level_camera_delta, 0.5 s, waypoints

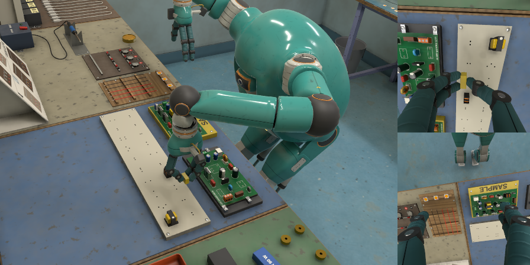R -26 627 1268, 0 100 0, 37 0 -93, 126, tips 0 -75 146, 12 74 147, -12 74 147. L 4 754 786, 3 100 2, -89 4 -46, 8, tips 0 12 146, 12 -13 146, -12 -12 147. Base. Camera 834, 3 61 79, 100 -5 0

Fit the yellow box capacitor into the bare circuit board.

R500500500 L595516504501501499492t500497499i500502499m500502499 B500500500
